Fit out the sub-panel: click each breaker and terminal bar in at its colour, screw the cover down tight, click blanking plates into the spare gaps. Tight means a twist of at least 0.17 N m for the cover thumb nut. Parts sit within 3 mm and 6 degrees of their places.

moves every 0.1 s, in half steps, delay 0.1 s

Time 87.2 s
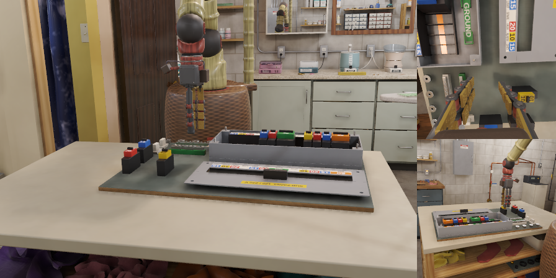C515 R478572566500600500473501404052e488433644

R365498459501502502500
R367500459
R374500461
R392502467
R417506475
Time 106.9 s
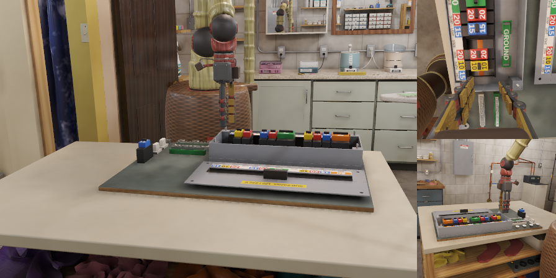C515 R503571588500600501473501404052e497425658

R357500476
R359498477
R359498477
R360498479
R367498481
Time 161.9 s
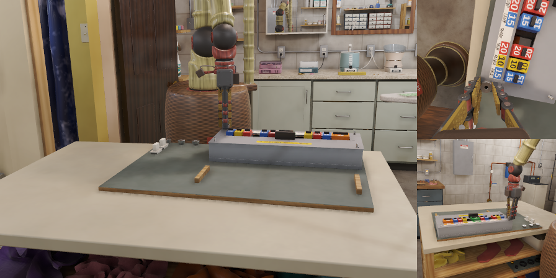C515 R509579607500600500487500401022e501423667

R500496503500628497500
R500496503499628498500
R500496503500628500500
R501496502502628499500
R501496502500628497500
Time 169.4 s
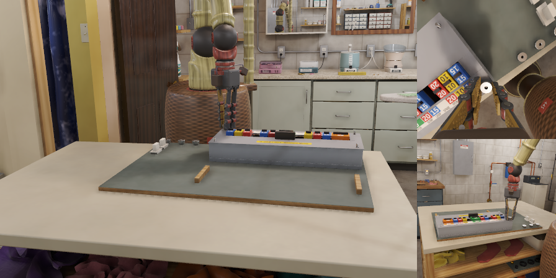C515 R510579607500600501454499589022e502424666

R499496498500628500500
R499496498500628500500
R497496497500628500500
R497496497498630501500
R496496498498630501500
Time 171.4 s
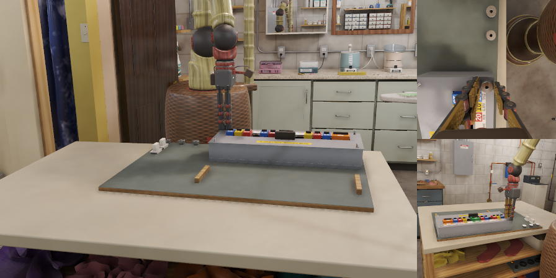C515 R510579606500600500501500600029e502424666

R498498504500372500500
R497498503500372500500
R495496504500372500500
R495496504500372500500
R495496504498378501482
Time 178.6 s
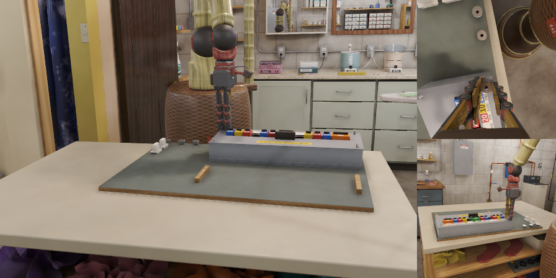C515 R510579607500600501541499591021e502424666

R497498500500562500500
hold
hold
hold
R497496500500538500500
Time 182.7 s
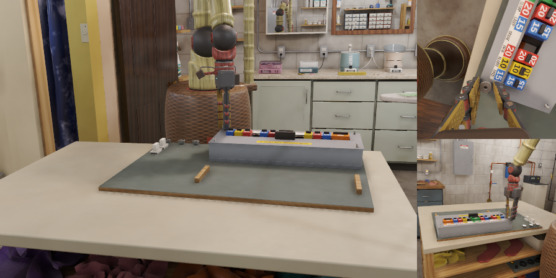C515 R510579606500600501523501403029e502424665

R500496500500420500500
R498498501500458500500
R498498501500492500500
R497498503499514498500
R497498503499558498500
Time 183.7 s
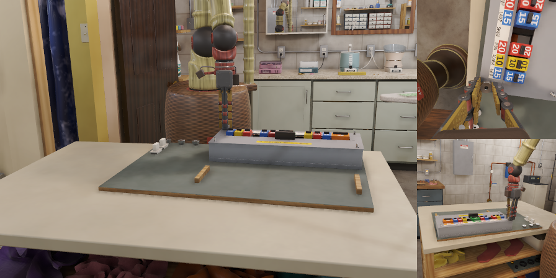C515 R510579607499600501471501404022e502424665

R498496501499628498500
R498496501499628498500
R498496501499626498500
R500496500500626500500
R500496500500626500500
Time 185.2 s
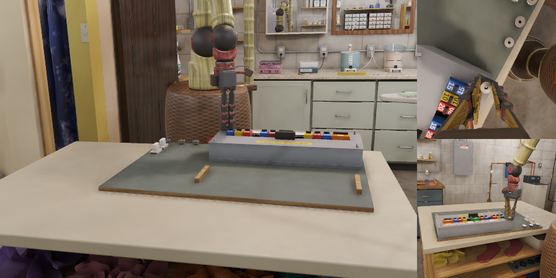C515 R510580607500600501489499599022e502424665

R499496498500564500500
R499496498499542498500
hold
hold
hold
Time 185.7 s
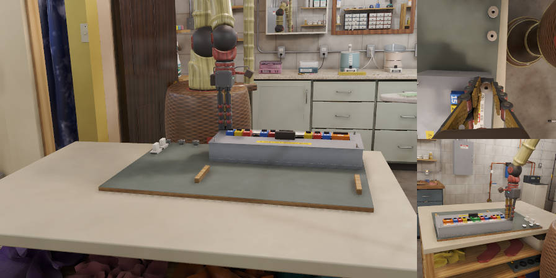C515 R510580607500600501519499598022e502424665

R499496498498524501500
R499496498498542501500
R499496498498536501500
R499496498499516498500
hold
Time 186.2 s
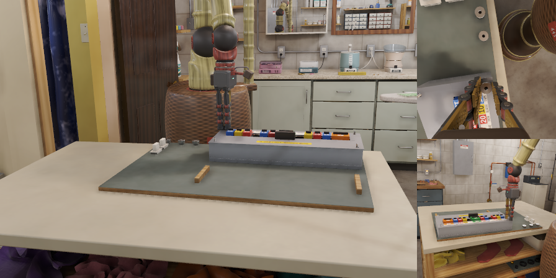C515 R510580607500600501538499592021e502424665

R499494498499502498500
hold
hold
R498498501500500500500
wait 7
R498498501500500500510
R498498501500500500507
hold
hold
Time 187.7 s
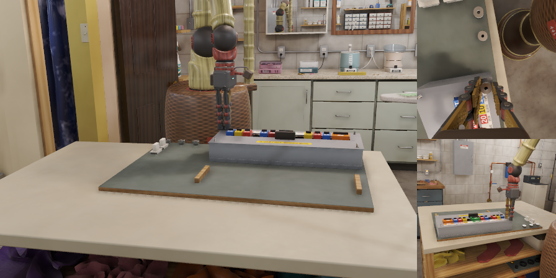C515 R510580607500600501539499592023e502424665

hold
hold
R497492503
R498478501
R494462499499496498509
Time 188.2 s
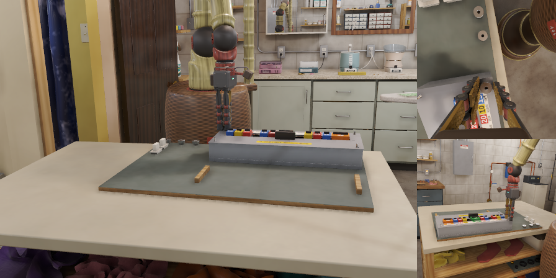C515 R510579607500600501539499592028e502423666

R480454507499480498500
R465458514500462500500
R460474518500438500500
R463488515500420500500
R466496513500410500500
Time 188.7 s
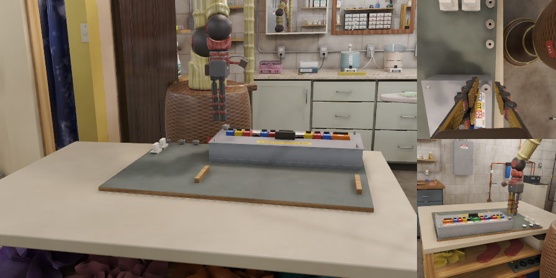C515 R504571609501600501509499600037e498419673

R468498511500408503500
R467498514500408503500
R469498516500408500500
R467498514500408500500
R466500513500410500500
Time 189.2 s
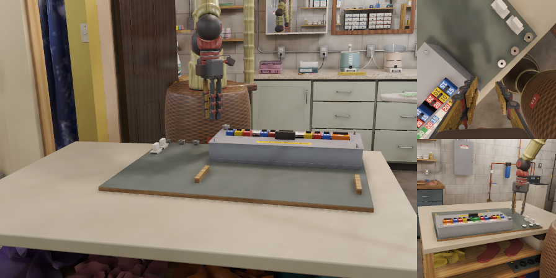C515 R497571611500600501441500581037e496419675

R469502513501410502500
R471506511500408500500
R472510513498408501500
R472514513498408501500
R475518510498408501500
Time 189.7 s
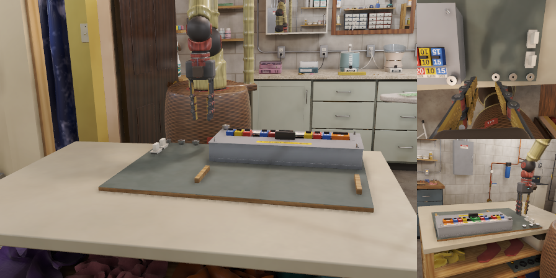C515 R489573614500600501400500508037e493419676

R478524508500412500500
R480538507500426500500
R482546507501444502500
R488544507498468501500
R494532505498488501500
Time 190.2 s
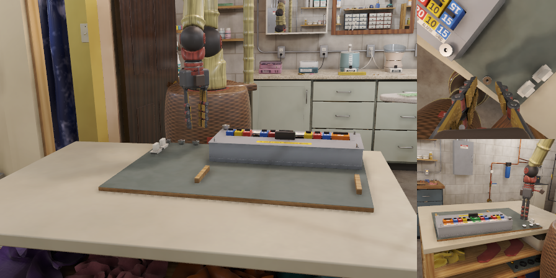C515 R484582616500600501415501447037e490424668

R498516504
hold
hold
hold
hold
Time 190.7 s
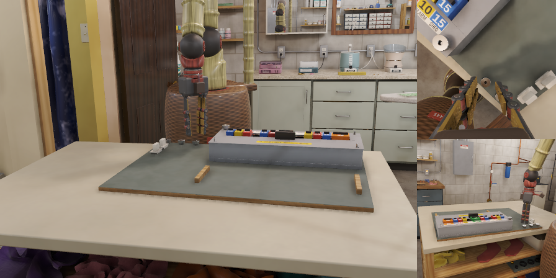C515 R484586616500600501416500446037e490425667

hold
hold
R501498502
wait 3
R498506501
R497518503
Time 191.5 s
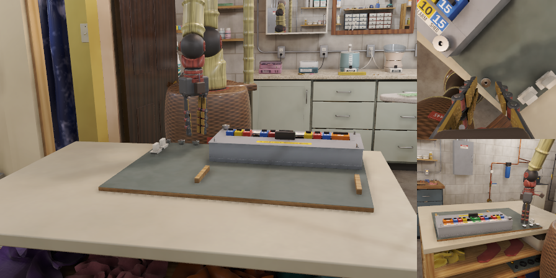C515 R484586616500600501416500446037e490425666

R498530504
R498534504500500500485
R500530503
R500522503500500500480
hold
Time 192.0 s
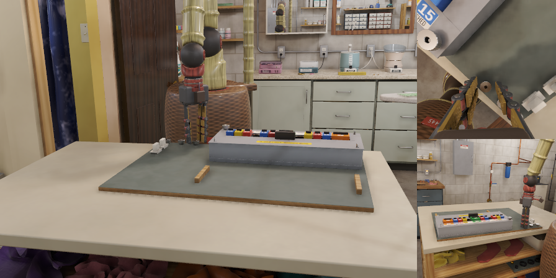C515 R484594616500600501416501446035e489430660

hold
hold
R498498501
hold
R498496501500500500494
R500482503
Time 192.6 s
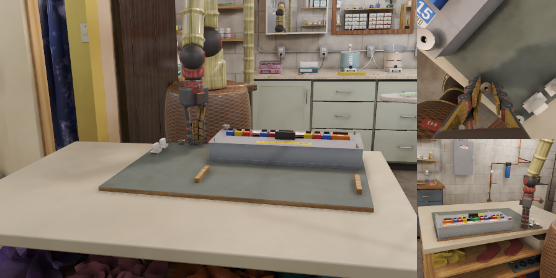C515 R484594616500600501416501446022e489430659

R501462502
R510434497
R524414488500498500500
R554410468500488500500
R581420448500472500500
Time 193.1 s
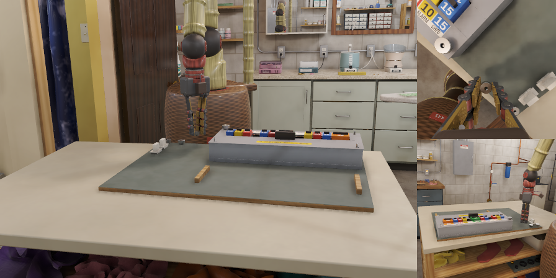C515 R487581615500600501417500445022e493422670

R602440436502450499500
R609458430502430499500
R608474433500418497500
R604482434500410497500
R604488437500408497500
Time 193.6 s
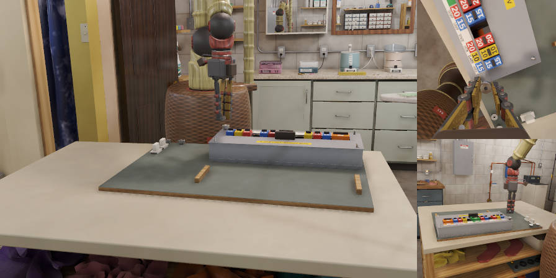C515 R512570598499600501455501411022e503422666

R602492436499406498500
R602496436497408497500
R602498436499408496500
R602498436500408497500
R602498436499406498500
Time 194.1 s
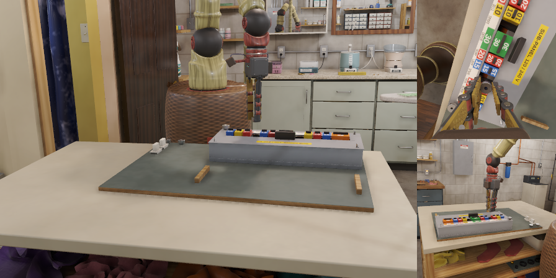C515 R538569582499600501531502405022e515429654

R602496436499406498500
R601496437499408498500
R602496436499408498500
R601498437499408498500
R602498436499408498500
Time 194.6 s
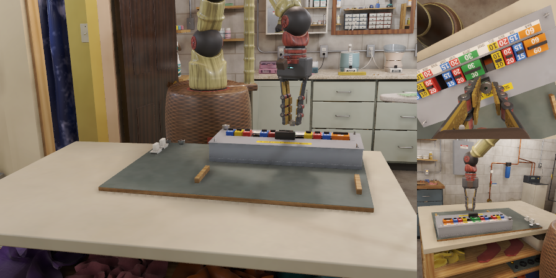C515 R563569565498600501590502457022e529440642

R602498436500410497500
R604496434500422497500
R602498436497436497500
R590500443497456497500
R572506456499476498500
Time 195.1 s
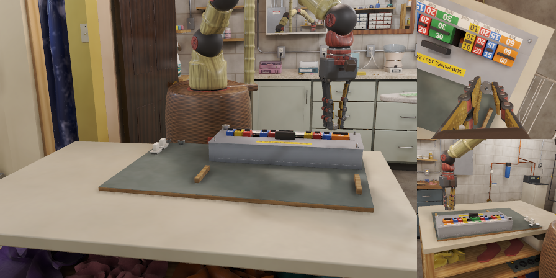C515 R590569549498600501598501522022e543457630

R545512473499490498500
R523516486
R505510496
hold
hold
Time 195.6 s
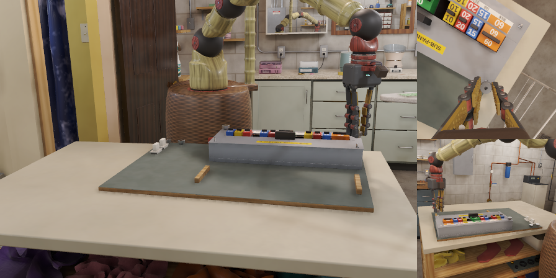C515 R599573543499600501596501529022e547464627

R498496501
hold
R498500501
R497510503
R497516503
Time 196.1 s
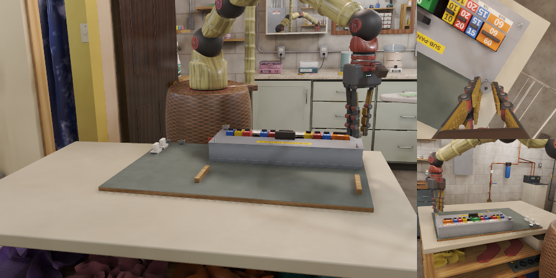C515 R599573543499600500596501529022e547465627

R497514503
R498508501499500498500
R498506504
R498506504
R497506503
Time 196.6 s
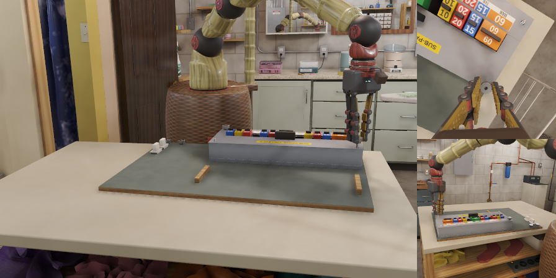C515 R599577543499600500596501529022e547466626

R497510503
R498514501
R498506501
hold
hold
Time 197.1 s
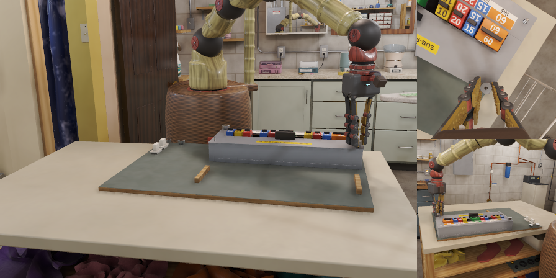C515 R599579543499600500596501529022e548468626

R500502503500550500500
R500502503500598500500
R500502503499628498500
R500502503499630498500
R498502501499630498500
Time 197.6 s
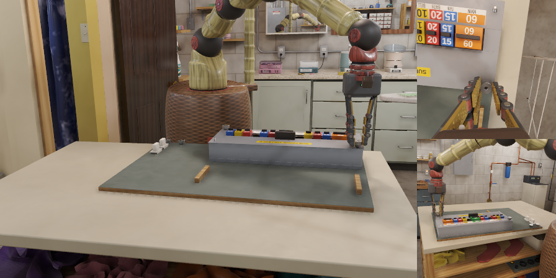C515 R599579543499600500594501466022e548468626

R498500501500630497500
R498500501500630497500
R500500503499632498500
R500500503499632498500
R500500503499630498500
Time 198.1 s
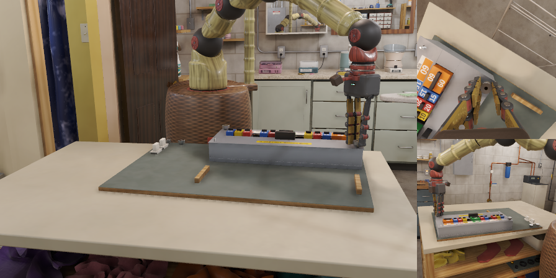C515 R598579542499600500511500401022e548468626

R500500503499630498500
R500500503499630498500
R500500503499632498500
R500500503499632498500
R500500503499630498500
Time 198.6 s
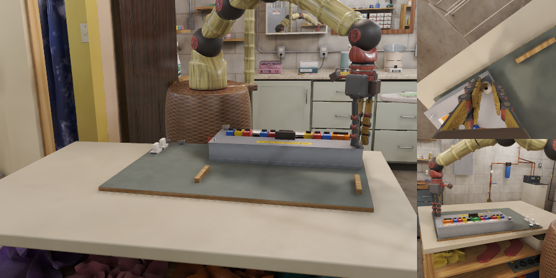C515 R598579543499600501416499446022e548469625

R500500503499630498500
R500500503499630498500
R500500503499632498500
R500500503499632498500
R500500503497632500500
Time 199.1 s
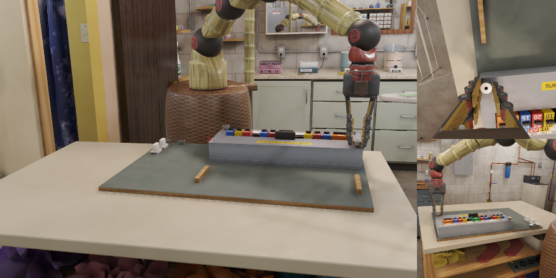C515 R598579543499600501415499552022e548468625

R500500503497630500500
R500500503499630498500
R500500503499630498500
R500500503499630498500
R500500503499630498500
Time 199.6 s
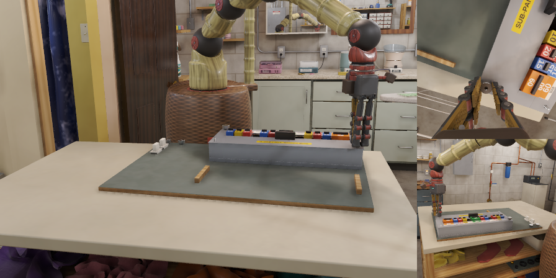C515 R598579543499600501509499600022e548468626

R500500503499624498510
R500500503499582498507
R500500503499536498500
hold
hold
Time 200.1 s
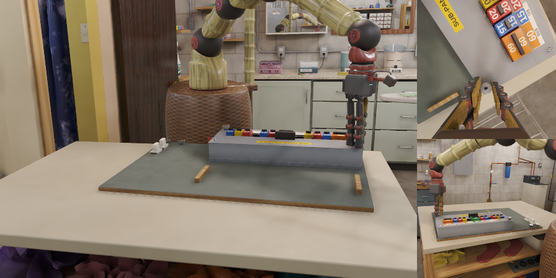C515 R599579543499600500571500571025e548468626

hold
hold
hold
hold
hold
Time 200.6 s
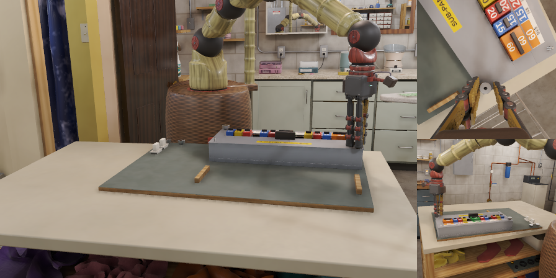C515 R599580543500600500571500571029e547468626

hold
hold
R497494503
R495494504
hold
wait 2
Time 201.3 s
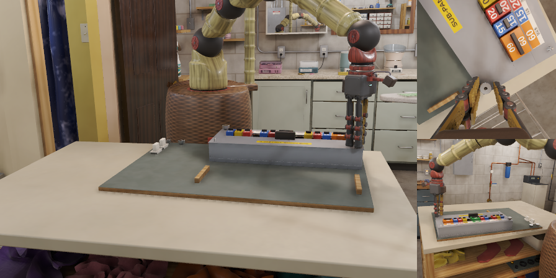C515 R599579543500600500571500571029e547467626

R496496501500450500500
R496496501500402500500
R496496501498374501500
R497496503498372501500
R497494503500372500500
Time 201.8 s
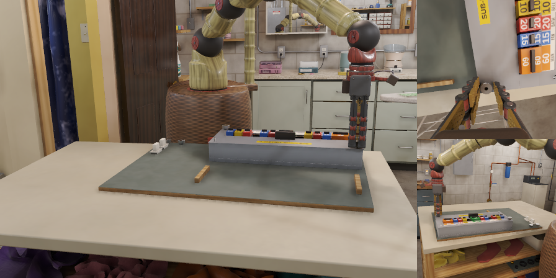C515 R598580543499600500514500599029e547467626

R497496503501372502500
R496496501500372500500
R498496501500372500500
R498494501500372500500
R498496501500372500500
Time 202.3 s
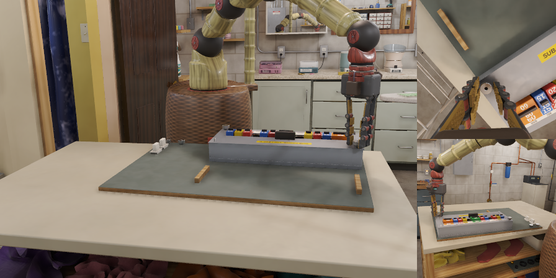C515 R598579543500600500418500557029e547467626

R497496503500372500500
R498496501500372500500
R497496503498372501500
R498496501498372501500
R498496501500372500500
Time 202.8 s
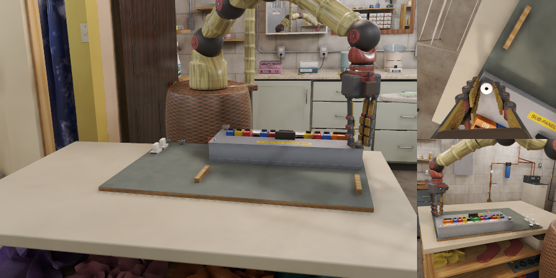C515 R598580543499600500412499453029e547467626

R500496503500372500500
R497496503500372500500
R498494504498372501500
R497494503498372501500
R498496504500372500500
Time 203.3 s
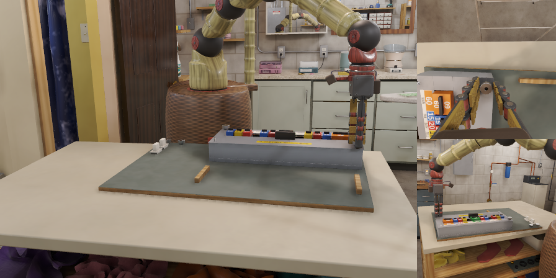C515 R599579543499600500503500400029e547467626

R497496503500372500500
R497498503500372500500
R498496504500372500500
R498496504500372500500
R498494504498372501500
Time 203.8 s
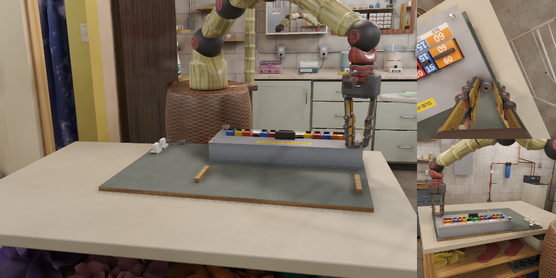C515 R599579543500600501591501457029e547468626

R497496503498380501489
R497496503500416500500
R497496503500458500500
R497496503500490500500
R497496503500514500500
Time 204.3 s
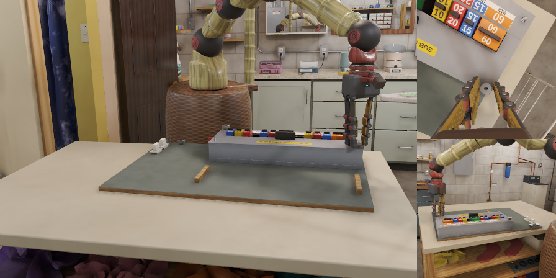C515 R598579543499600500596501528023e547467626

R500496503500558500500
R500496503499600498500
R500496503499622498494
R498496501499628498500
R498496501500628497500
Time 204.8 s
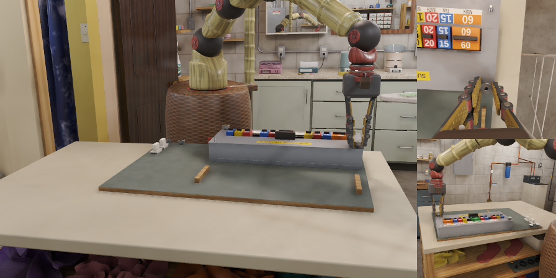C515 R598580543499600500592501461022e548468626

R498496501500628497500
R498496501499628498500
R498496501499628498500
R498496501499628498500
R498496501499628498500
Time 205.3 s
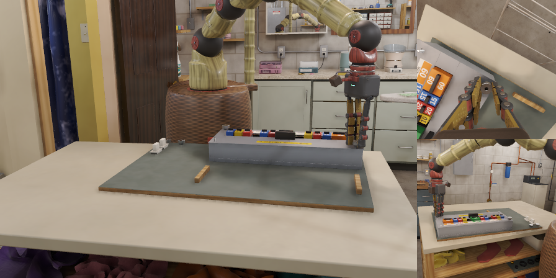C515 R599580543499600500507501400022e548468626

R497496503499628498500
R497496503499628498500
R497496503499628498500
R497496503499630498500
R497496503499630498500
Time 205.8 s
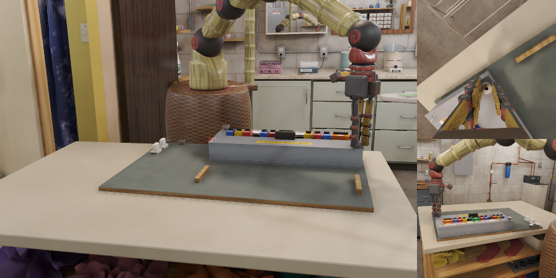C515 R598580543499600501414500449022e547468626

R497496503499628498500
R497496503499628498500
R497496503499628498500
R498496504499628498500
R498496504499628498500
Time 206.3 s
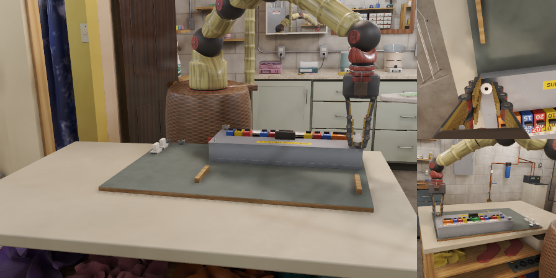C515 R598580543499600501416499554022e547468626

R498496504499628498500
R498496504499628498500
R498496504499628498500
R498496504499628498500
R498496504499628498500
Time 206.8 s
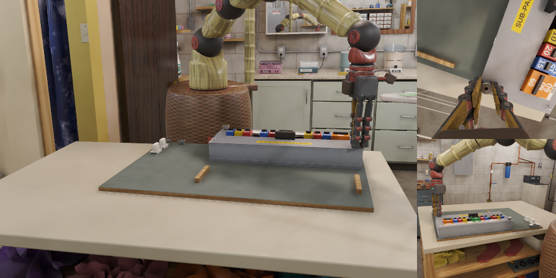C515 R598580543499600501510499599022e547468626

R498496504499620498510
R498496504500580500507
R500496503500534500500
hold
hold
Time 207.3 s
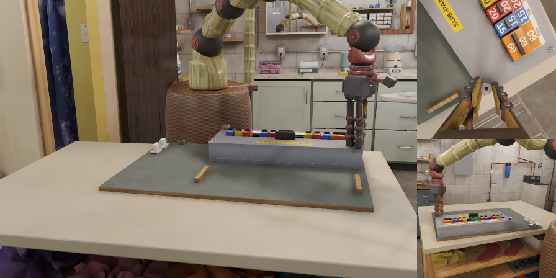C515 R599580543500600501571500571027e547468626

hold
hold
hold
R497496503500452500500
R495496504498402501500
R497496503498374501500
